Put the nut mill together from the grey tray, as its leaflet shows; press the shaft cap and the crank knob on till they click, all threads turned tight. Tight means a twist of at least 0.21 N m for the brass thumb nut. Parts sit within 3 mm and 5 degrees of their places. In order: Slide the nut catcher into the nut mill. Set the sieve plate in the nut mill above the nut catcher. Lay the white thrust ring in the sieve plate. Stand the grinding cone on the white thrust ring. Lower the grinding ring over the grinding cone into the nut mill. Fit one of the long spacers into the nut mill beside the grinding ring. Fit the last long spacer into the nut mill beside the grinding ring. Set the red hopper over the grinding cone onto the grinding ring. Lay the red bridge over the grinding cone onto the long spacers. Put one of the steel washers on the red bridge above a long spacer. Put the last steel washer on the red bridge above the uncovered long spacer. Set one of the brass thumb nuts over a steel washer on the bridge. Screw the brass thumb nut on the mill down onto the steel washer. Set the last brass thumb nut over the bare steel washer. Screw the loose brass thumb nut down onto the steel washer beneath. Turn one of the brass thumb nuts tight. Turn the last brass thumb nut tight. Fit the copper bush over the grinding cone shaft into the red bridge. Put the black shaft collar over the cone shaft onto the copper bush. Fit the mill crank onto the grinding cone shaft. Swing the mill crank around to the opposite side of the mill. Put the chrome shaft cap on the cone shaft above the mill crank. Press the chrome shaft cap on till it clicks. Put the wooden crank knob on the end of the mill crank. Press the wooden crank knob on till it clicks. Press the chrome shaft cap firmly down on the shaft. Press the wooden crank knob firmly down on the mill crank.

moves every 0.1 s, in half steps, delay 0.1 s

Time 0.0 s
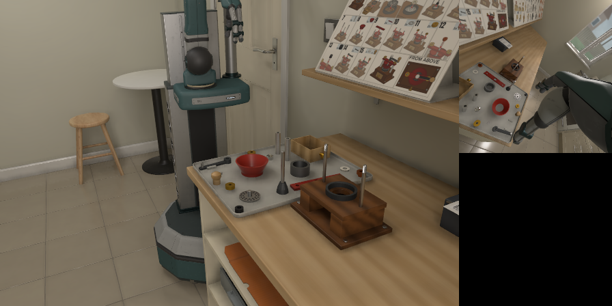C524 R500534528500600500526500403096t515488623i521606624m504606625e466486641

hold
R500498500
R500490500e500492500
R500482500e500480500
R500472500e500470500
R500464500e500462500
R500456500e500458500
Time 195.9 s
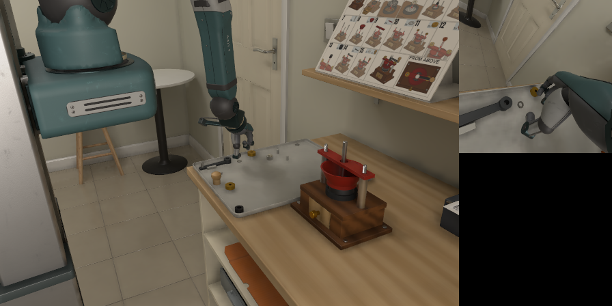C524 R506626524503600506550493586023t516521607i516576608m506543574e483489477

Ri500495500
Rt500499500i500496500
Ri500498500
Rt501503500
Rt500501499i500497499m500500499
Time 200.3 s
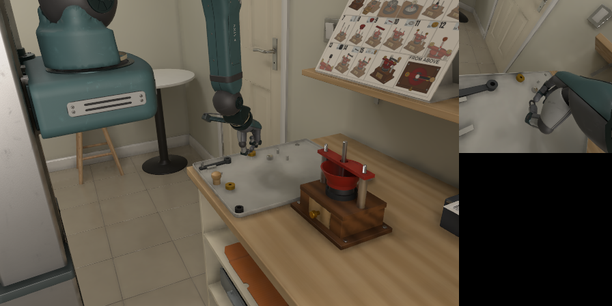C524 R513616504504600506562493578003t518533607i518557609m506545565e492477468

R552460401498524501500
R552460401500526500500
R552460401500526500500
R551458399498526501500
R553458399497526499500
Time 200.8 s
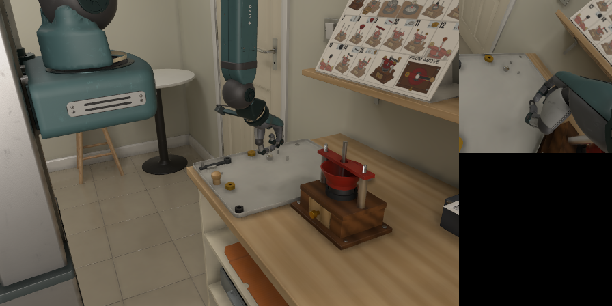C524 R526605479505600505578493562003t518533607i518557609m506545565e501465452

R553458397499528498500
R551460397500528500500
R551460399498528501500
R551458399498528501500
R551458399500528500500
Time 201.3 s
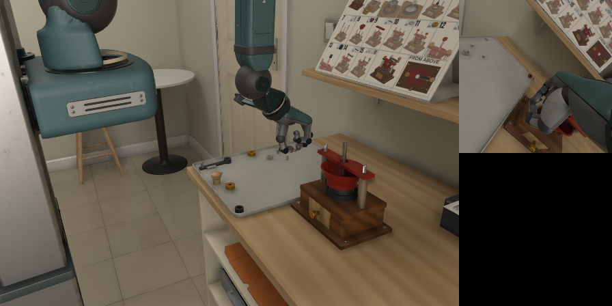C524 R539594454506600503591493541003t518533607i518557609m506545565e505455432

R551458397500528500500
R553460399500528500500
R561468402498526501500
R569480412497524499500
R574502440499516498500
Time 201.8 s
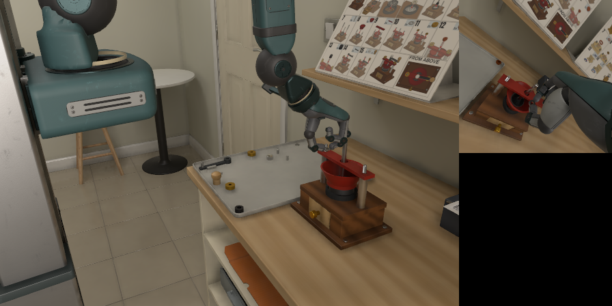C524 R555584427507600502599493516003t518533607i518557609m506545565e505448415

R574522470500508500500
R559530492
R537524502
R516514503t499502499i501495497
R504504501t499501499i501496497
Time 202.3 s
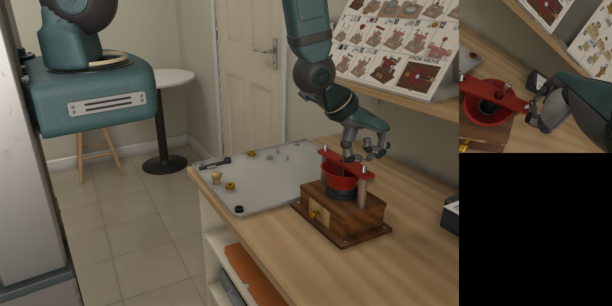C524 R567590424506600501599494512003t518533607i518557609m506545565e510455413

Rt499500499m500500501
Ri501496498m500499502
Rm500499503
hold
hold
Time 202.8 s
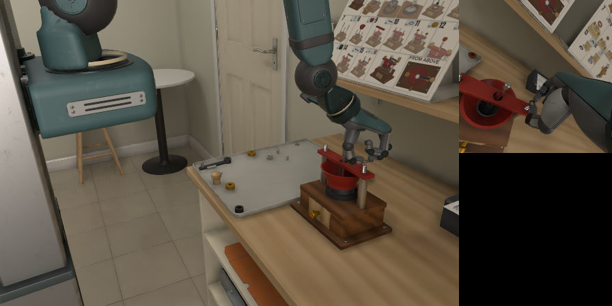C524 R567590424507600501599493512003t517532607i519556608m506544567e510455413

R500506500
R499510498
R499512498
R500510500
R500508500
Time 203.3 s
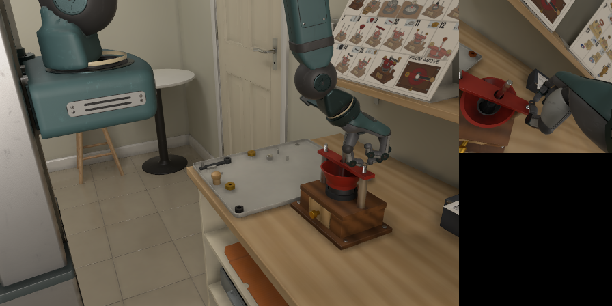C524 R567592424507600501599493512003t517532607i519556608m506544568e511457413

R500504500500500500500
hold
Rt501502499
Rm500500499
Rt501503498
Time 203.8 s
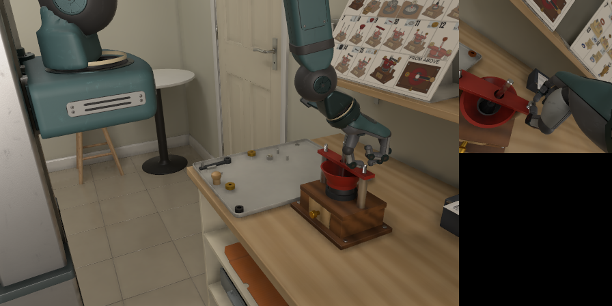C524 R567592424507600501599493512003t517532607i519556608m506544568e512457413

Rm500501498
R500494500i501496498m500501498
R500486500
R500486500m500500499
hold
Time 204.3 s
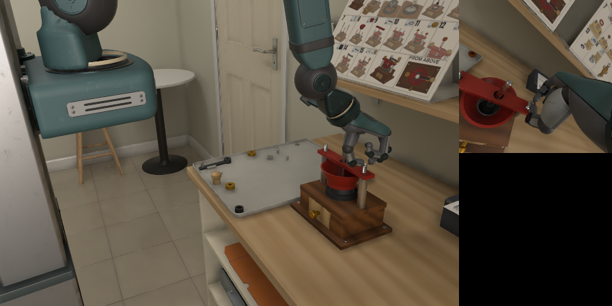C524 R567590424507600501599493512003t518532607i519557608m506545565e511455413

hold
hold
hold
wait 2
R499502498
R500504494
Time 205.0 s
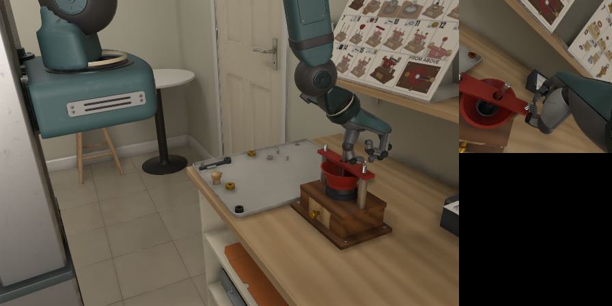C524 R567590424507600501599493512003t518532607i519557608m507544565e511455413

R500506494
R499506498
R500506500
R500504500500500500500
hold
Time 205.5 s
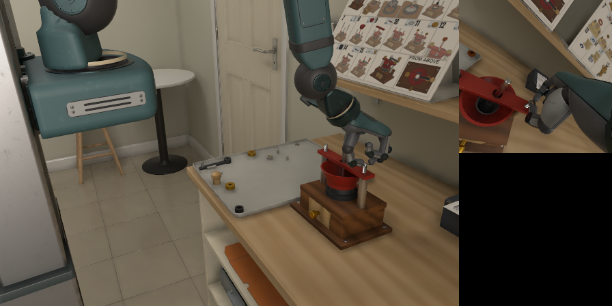C524 R567591423507600501599493512003t518533607i519557608m507544565e511456413

hold
hold
hold
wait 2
R498500501
hold
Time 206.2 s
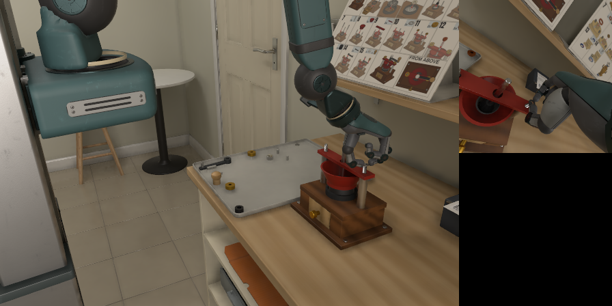C524 R567591423507600501599493512003t518533607i519557608m507544565e511456413

R499500503
hold
hold
R500502500
hold
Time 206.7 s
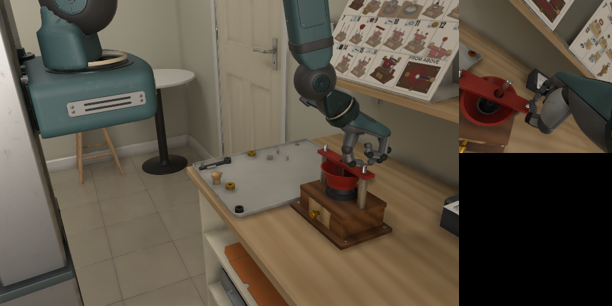C524 R567591424507600501599493512003t518533607i519557608m507544565e511456413

R500502500
hold
hold
hold
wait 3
R500506500
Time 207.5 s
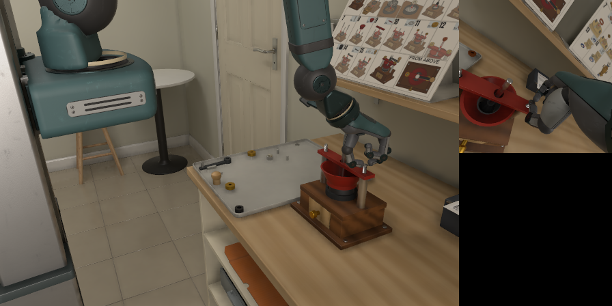C524 R567592424507600501599493512003t518533606i519557608m506544565e511456413

R500508500
hold
R500502500
hold
hold
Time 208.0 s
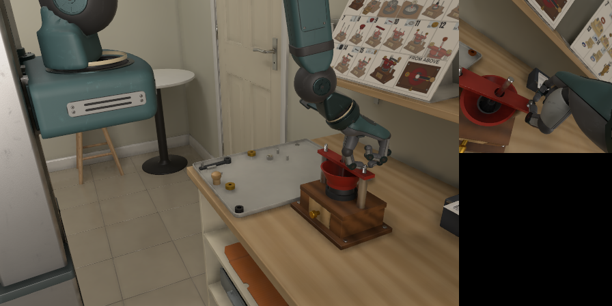C524 R567593424507600501599493512003t518533606i519557608m506544565e512457413

hold
R500506500
R499512498
R500516500
R500514500
R500508500
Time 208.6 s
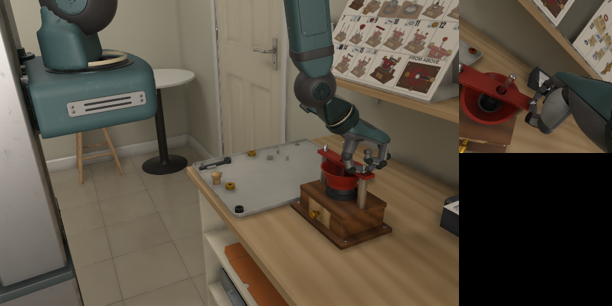C524 R567596424507600501599493512003t518533606i519557608m506544565e513460413

hold
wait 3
Rt500501500i500497499
Rt500501500i500499500
Rt500497501i500502500
Rt500495500i500505499
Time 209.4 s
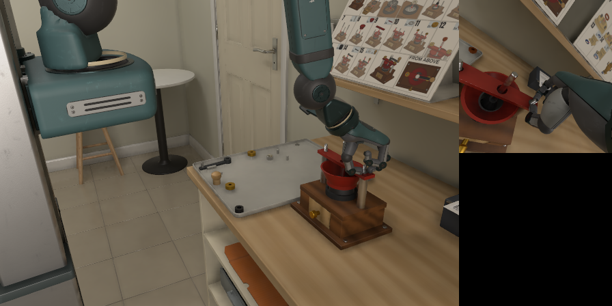C524 R567596424507600501599493512003t518533607i519558609m506544565e514460413

Rt500494502i500506500
Rt500495501i500504500
Rt500497500
hold
Rt500498499
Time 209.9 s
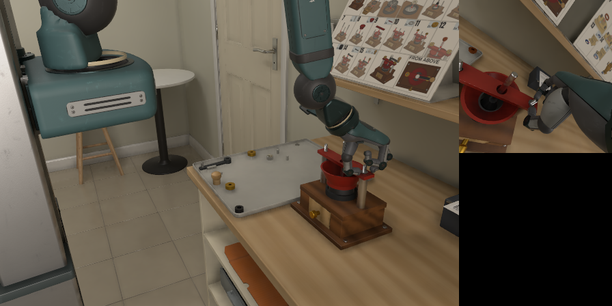C524 R567596424507600501599493512011t518527607i519563608m506544565e514460413

hold
hold
Rt499502500i499502500m500499503
Rt500504500m500499505
R500484500m500500506
R500456500m500500505
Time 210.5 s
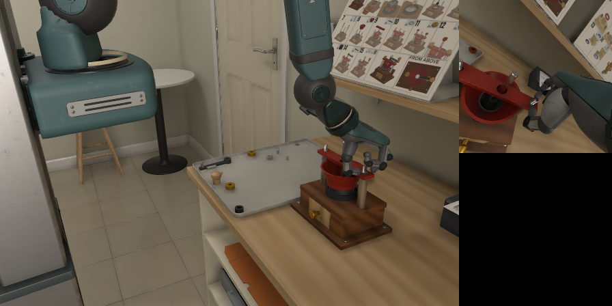C524 R567595424507600501599493512010t518529606i518565608m506543569e513459413

R500434500m500500504
R498426501
R500436500m500500502
R500454500
R500474500
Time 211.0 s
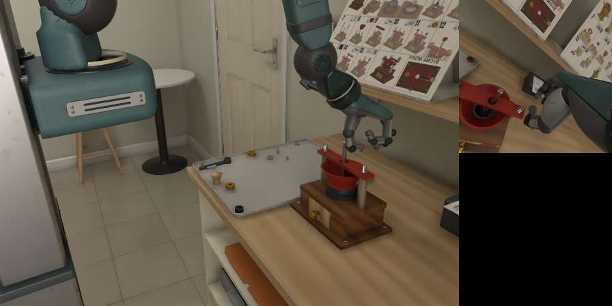C524 R567580424507600501599493512009t518530606i518565608m506543574e504446412

R500488500
hold
hold
hold
Rt503501502i499503502m500500501
Rt524514503i498517509m499499515
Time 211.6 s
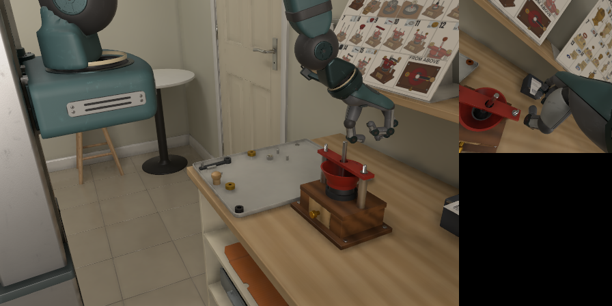C524 R567578424507600501599493512009t520530607i517567610m506543575e503445412

Rt542531495i501549506m497529545
Rt543548481i506567491m497581544
Rt522555470i507553484m499602514
Rt497548469i508527485m501578487
Rt491529479i505509492m501534482
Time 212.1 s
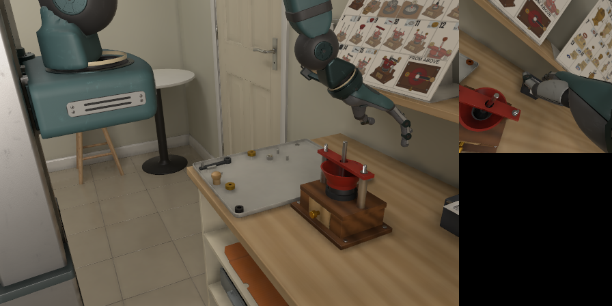C524 R567578424507600501599493512032t568591582i523637603m504640614e503445412

Rt495510490i503502498m500507494
Rt499496506i502494506m500475514
Rt492487515i503486512m500421512
Rt483482519i502475518m501398472
Rt474482514i502480513m501424444
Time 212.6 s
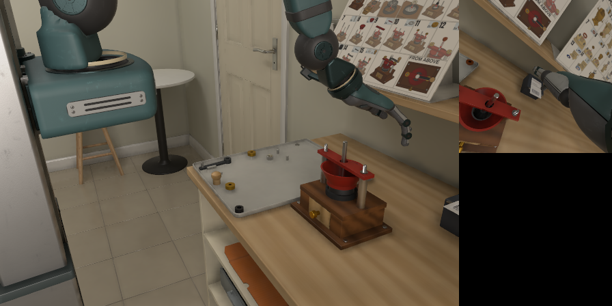C524 R567578424507600501599493512000t553591588i528626613m504569619e503445412

Rt480488509
Rt489494503i500493503
Rt497498500m500500493
Rt500498499m500501494
R498504518500496500500
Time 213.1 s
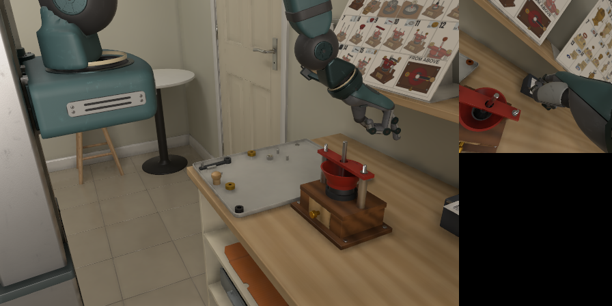C524 R567578424507600501599493512000t533579595i529611621m505540567e503445412

R491508548499490498500
R487512579501482497500t499499500
R482516600501478497500t499500500
R481518608501476497500
R480518611501476497500
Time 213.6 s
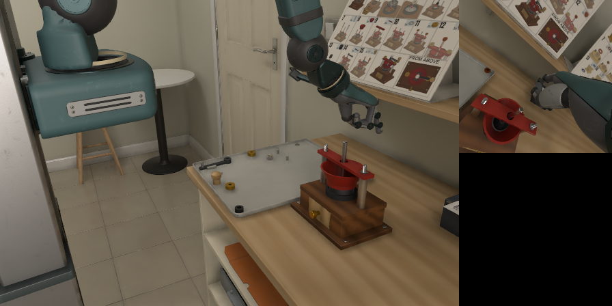C524 R564581443508600502596491527000t533578595i529610621m505540564e503448422

R481518615501476497500
R479518615501476497500
R479518614501476497500
R479518614503478497500
R480520613503478497500
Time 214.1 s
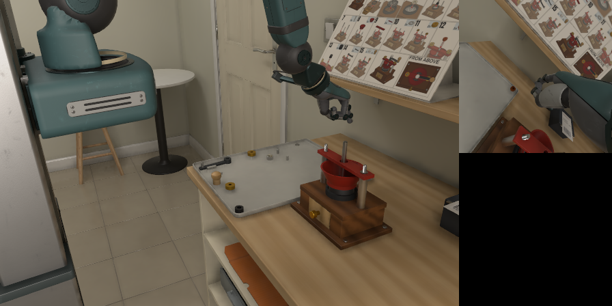C524 R559586475510599505587489548000t533578595i529610621m505540564e502454437

R481518615503478497500
R479518614502480499500
R478518612502480499500
R480516605503482497500
R483514595503484497500
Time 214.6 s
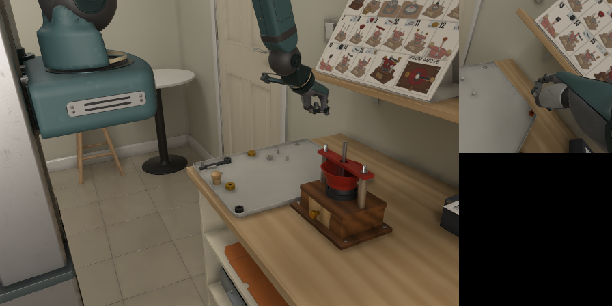C524 R554591500511599508577487562000t533578595i529610621m505540564e499463451

R484512576504488499500
R489508553502492499500
R492504532
hold
hold
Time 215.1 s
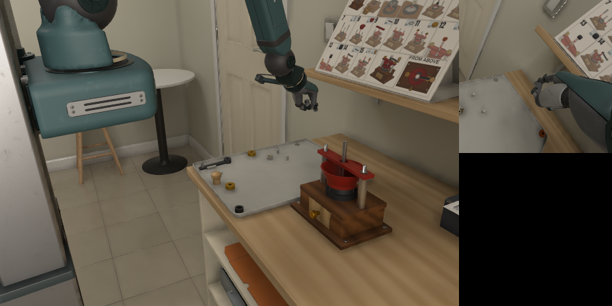C524 R552593513510599510573486567000t533578595i529610621m505540564e497467457

hold
R500500500
R500510500e500510500
R500524500e500524500
R500540500e500540500
R501550502e501550502
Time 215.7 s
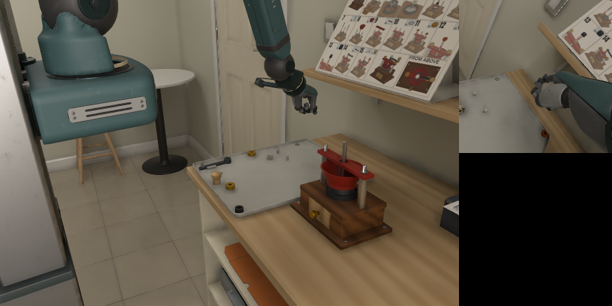C524 R552599513510599510573485567000t533578595i529610621m505540564e497472457

R500556500e503554503
R500548500e501546502
R500544500e500544500
R500542500e500544500
R500540500e500540500
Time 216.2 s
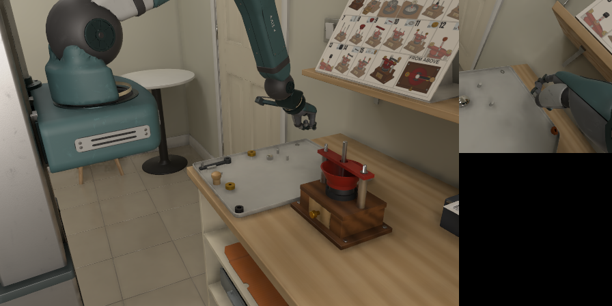C524 R552611513510599510573485567000t533578595i529610621m505540564e498485457

R500530500e497530497
Re497518497
hold
R500498500
hold
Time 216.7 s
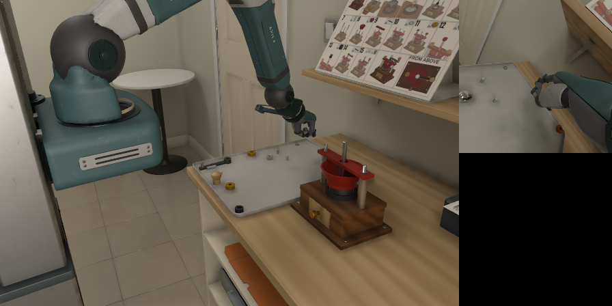C524 R552614513510599510573485567000t533578595i529610621m505540564e497489457

hold
R497512529499496498500
R495524557501492497500
R494534580501488497500
R493536589501488497500
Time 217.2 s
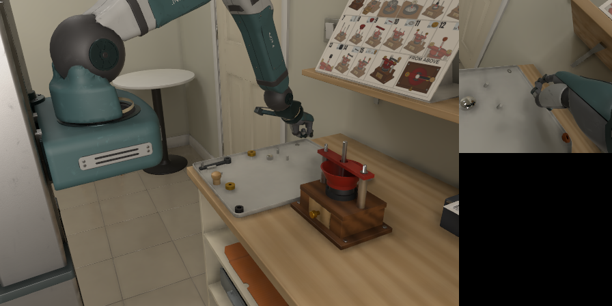C524 R552618523511599511569484570000t533578595i529610621m505540564e497495462

R493534583502490499500
R491530571502492499500
R493522553502494499500
R496514535501496497500
R498506518
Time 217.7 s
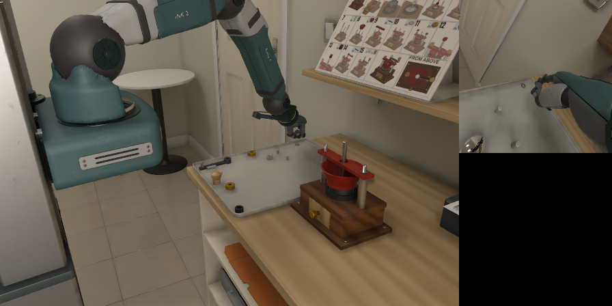C524 R550625539511599513564484575000t533578595i529610621m505540564e495507468

R498502507502500499500
hold
hold
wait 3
R488512502499498498500
R477522506499494498500
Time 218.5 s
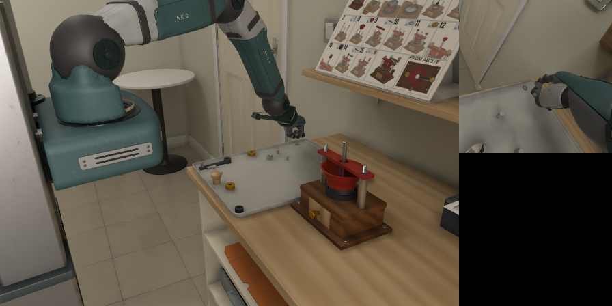C524 R550625540511598513564483575000t533578595i529610621m505540564e494509469

R480530505
R492528503
R500524500
R501514502
R500508500
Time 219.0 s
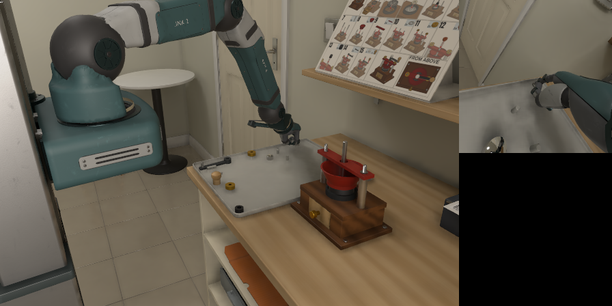C524 R547632541511598513562482577000t533578595i529610621m505540564e494514470

hold
hold
hold
R503500490500502500500i500499501
R506500481
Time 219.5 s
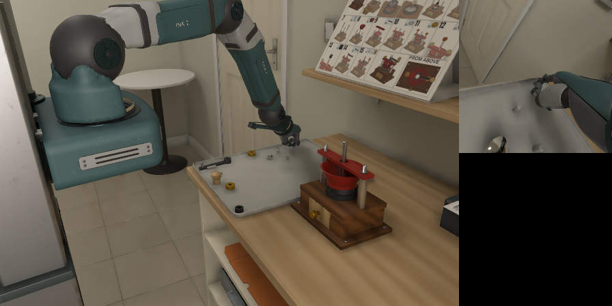C524 R547633540511598513562482576000t533578595i529611621m505540564e494514470

R509502478500504500500
R508502480i500499500
R504502488i500499500
hold
R501500497
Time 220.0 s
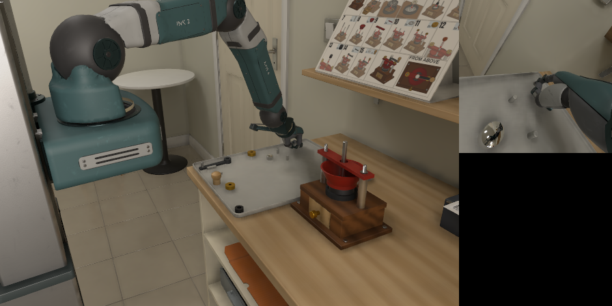C524 R548633537512598513563482575000t533578595i529611621m505540564e495513469

Ri499498500
hold
hold
Ri500498501
Ri500498501
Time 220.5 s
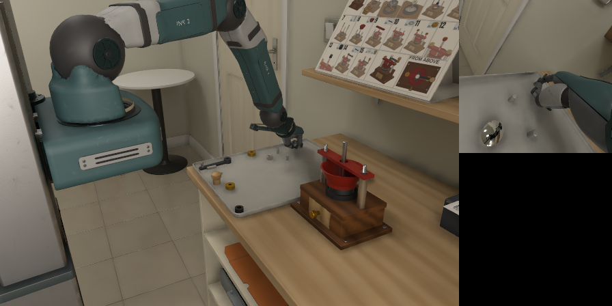C524 R548633537512598513564482575000t533578595i528609621m505540564e495513469

hold
Ri500499501
R500498500
R500476500
R500452500i501500500
R500440500i500501499
R500442500
R503456501
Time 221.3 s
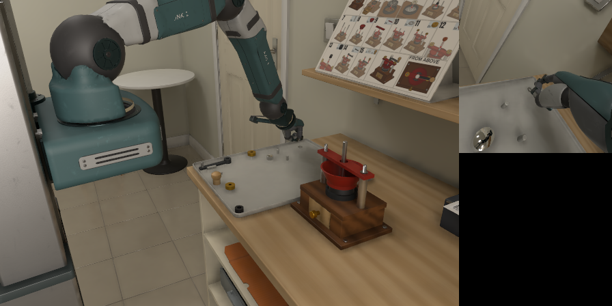C524 R548624536512598513563482575000t533578595i529609622m505540564e494503467

R502470499i500501500
R500484500
hold
hold
hold
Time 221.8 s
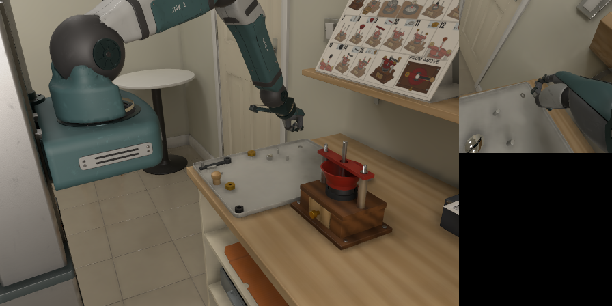C524 R548618537512598513564482575000t533578595i529610621m505540564e494500467

Rt500498502i499500500
Rt499485515i496499501m501500502
Rt493453531i491497502m501501505
Rt488426528i489496502m501502507
Rt486429514m501501506
Rt488452500i495498501m500502505
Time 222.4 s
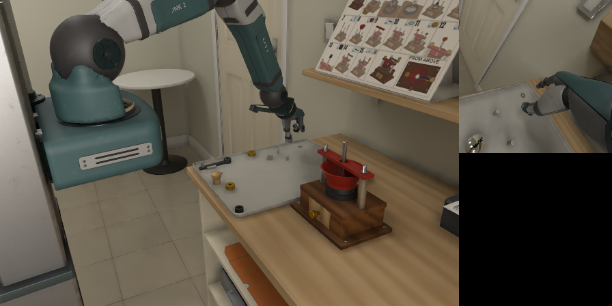C524 R548618537512598513564482575055t520504627i517607623m507542571e494500467

Rt493476495m500502504
hold
hold
R519512519497500503500t500514501i500490501
R537524538492502507500t500517499i500487501
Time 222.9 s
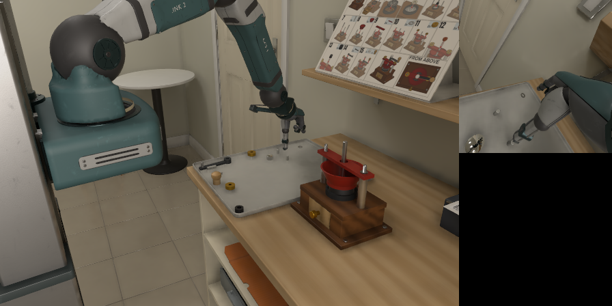C524 R550619538511599512564483575066t516491624i515602625m506544574e494501467

R546530547491502510500t500515496i500488500
R546528545492500507500t500511489i500488490
R536520536493500505500t500511484i500487483
R523514524497500503500t501511487i501489484
R512506511t501513492i501491491
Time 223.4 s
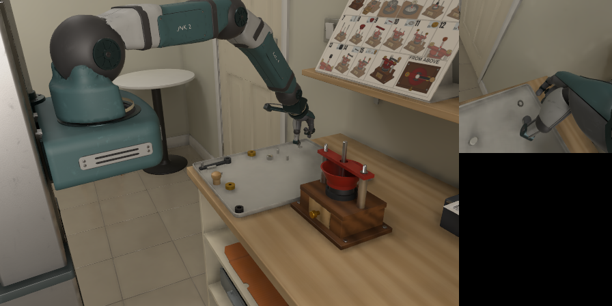C524 R559625548505600505565493576030t516515609i516578610m506544574e496519469

R505502502500500500500i501490497
Rt500505499i501495499
R500500500t500501500i501495500
hold
hold
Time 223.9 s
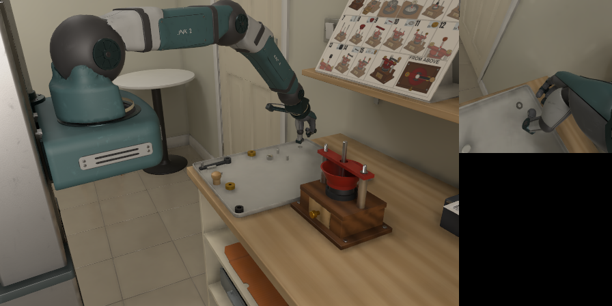C524 R560626548505600505565493576017t517523607i517568608m506544574e496520469

Rt500503500
Rt500501499i500498499m500500499
Rt500502500i500499500m500499500
Rt500500499i500498500m500500499
R498502501t500499500i500500501m500500501
R489514506500498500500t500501500
R482526510i500501500
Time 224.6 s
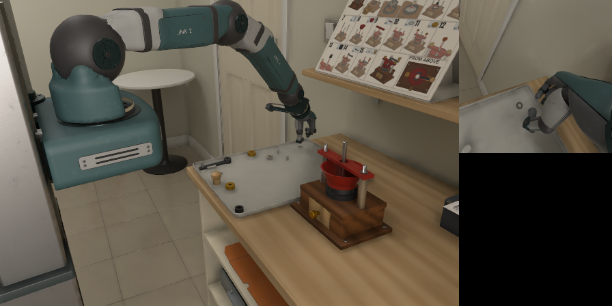C524 R559626548505600505565493576015t517525606i517567608m506543574e496521469

R482532509500498500500
R489528506500498500500
R494524502
R498518501
R500510500
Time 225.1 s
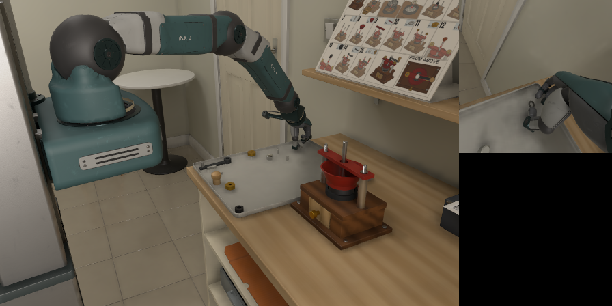C524 R556633550504600505564493577014t517527606i517567608m506544575e495527470

hold
hold
Rt501504501i500495500
hold
Ri501495500
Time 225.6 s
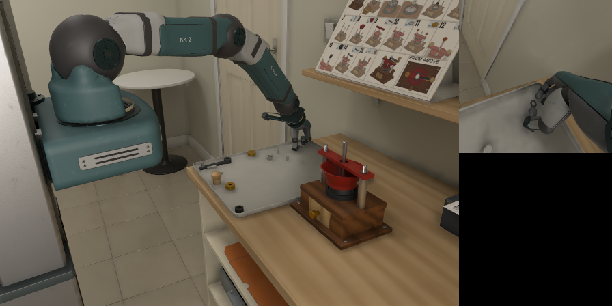C524 R556633550504600505564493577010t517528606i518564608m506544575e495527470

Rt501504500i501495500
Ri500495500
Ri500495500
Rt500503500i500495500
Rt500504500i501495500
